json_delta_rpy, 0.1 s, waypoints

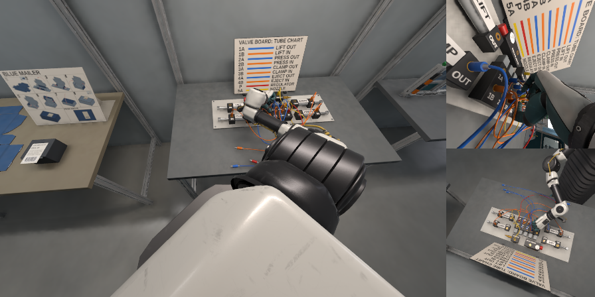R 281 -666 91, -50 -44 -74, 67 -75 0, 14, tips 18 27 107, 17 68 107, 6 44 71, -10 41 64, -21 39 59. Base. Head -45 60. Camera 38 -53 695, 35 -35 -87, -71 -71 0

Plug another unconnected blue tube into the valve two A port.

{"arm": {"position": {"x": 8.8, "y": 28.8, "z": 36.2}, "rotation": {"roll": -0.4, "pitch": 0.5, "yaw": -0.3}, "grip": 0.12, "thumb": {"thumb_x": 0.0, "thumb_y": 2.4, "thumb_z": 0.0}, "index": {"index_x": -0.1, "index_y": -2.0, "index_z": 1.0}, "middle": {"middle_x": -0.1, "middle_y": -0.2, "middle_z": 3.3}, "ring": {"ring_x": 0.0, "ring_y": 0.0, "ring_z": 2.0}, "little": {"little_x": 0.6, "little_y": 0.1, "little_z": -0.4}}, "head": {"pan": 0.3, "tilt": -0.1}}
